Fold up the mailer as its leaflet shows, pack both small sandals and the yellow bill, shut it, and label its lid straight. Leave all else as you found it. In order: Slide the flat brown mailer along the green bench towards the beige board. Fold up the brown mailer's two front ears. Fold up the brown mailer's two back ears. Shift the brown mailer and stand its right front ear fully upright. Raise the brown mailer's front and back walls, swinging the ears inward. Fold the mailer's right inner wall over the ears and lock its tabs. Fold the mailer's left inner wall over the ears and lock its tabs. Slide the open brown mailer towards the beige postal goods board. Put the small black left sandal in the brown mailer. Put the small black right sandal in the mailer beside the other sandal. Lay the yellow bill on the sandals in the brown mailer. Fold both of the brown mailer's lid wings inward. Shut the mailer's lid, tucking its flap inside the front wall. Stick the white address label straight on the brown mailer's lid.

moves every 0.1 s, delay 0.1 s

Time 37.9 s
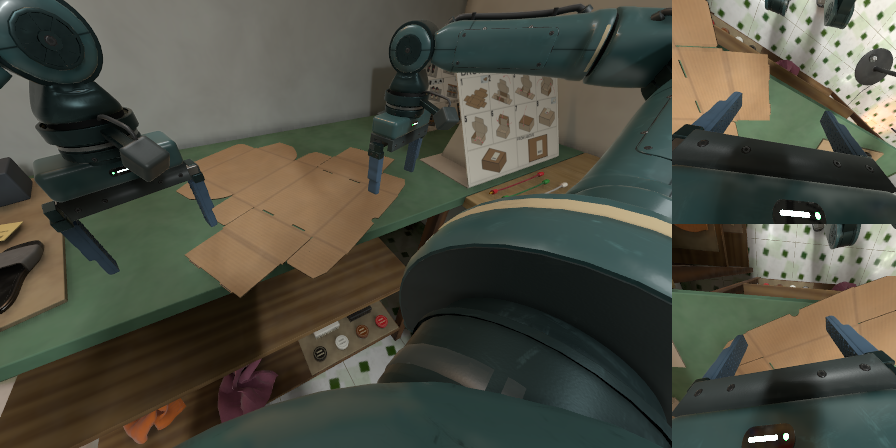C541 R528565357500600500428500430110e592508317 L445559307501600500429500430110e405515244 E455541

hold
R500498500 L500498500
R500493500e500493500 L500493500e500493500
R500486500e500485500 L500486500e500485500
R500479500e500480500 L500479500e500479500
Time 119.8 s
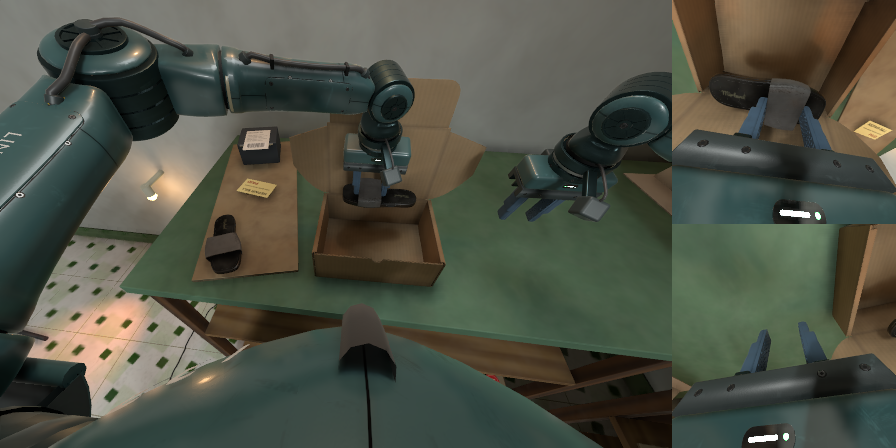C548 R583583329502598521400500510040e630538259 L519586350502598521401500510045e446522316 E505548

hold
hold
L500515499
L500532498
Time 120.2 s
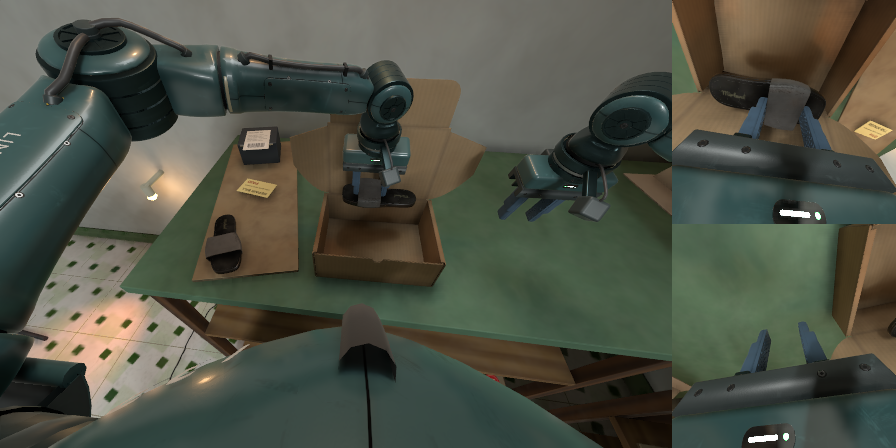C548 R583583329502598521400500510040e630538259 L519586350502598521401500511045e446522316 E505548

L500540498
L500539499e503517502
L500539500
L500537500
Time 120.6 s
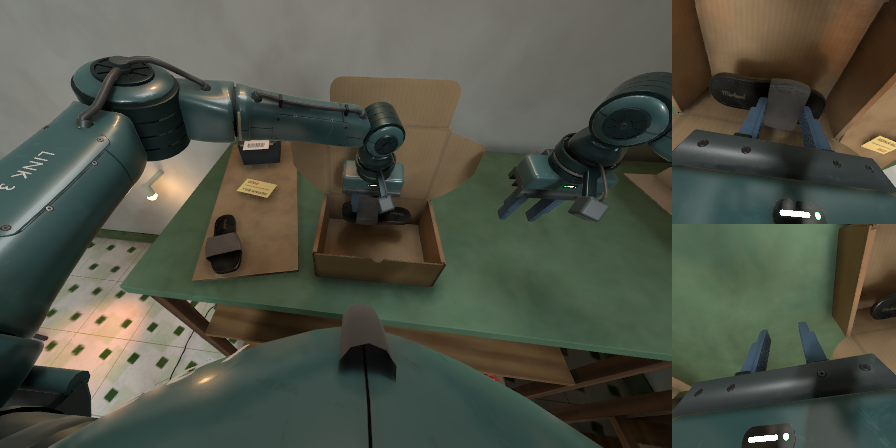C548 R583583329502598521400500510040e630538259 L519601349502598521401500510045e447530317 E505548

L500529499
L500518500500500500521
L500507500
L500502500
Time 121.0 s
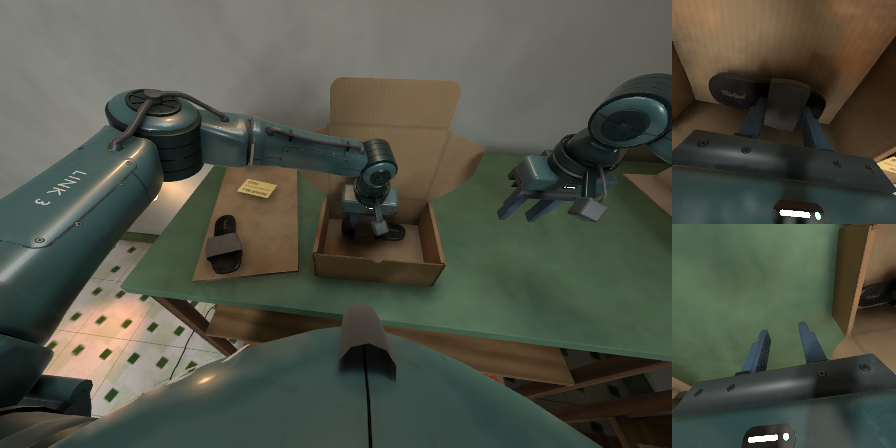C548 R583583329502598521400500510040e630538259 L519614349502598521401500510050e449537317 E505548

hold
hold
hold
L500477500
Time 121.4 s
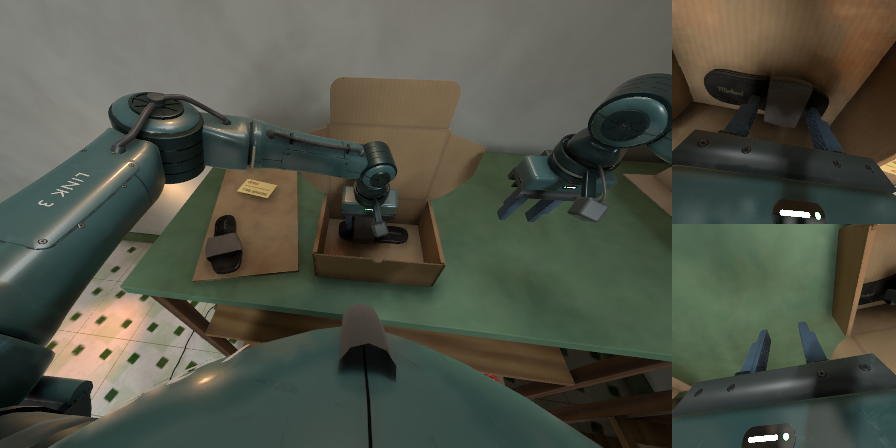C548 R583583329502598521400500510040e630538259 L519615349502598521401500510066e449538317 E505548

L499455500500500500508e493473499
L495447499500501500500e489468498
L488454496500504500500
L472470493500510500500
